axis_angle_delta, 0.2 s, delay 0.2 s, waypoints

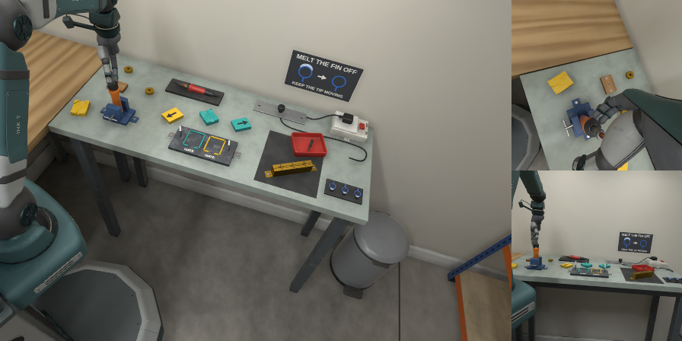R 492 226 153, -40 -46 -80, 52 60 -60, 67, tips 15 6 124, 24 88 125, 7 88 125. Base. Camera 23 -530 860, 55 27 -79, 59 -79 14

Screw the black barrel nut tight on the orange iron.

position: 0.6 -0.2 0.1; rotation: 0.00 0.00 1.00 53.6; gripper: 6.7; thumb: 0.0 0.0 0.0; index: 0.0 0.0 0.0; middle: 0.0 0.0 0.0
base: 0.0 0.0 0.0
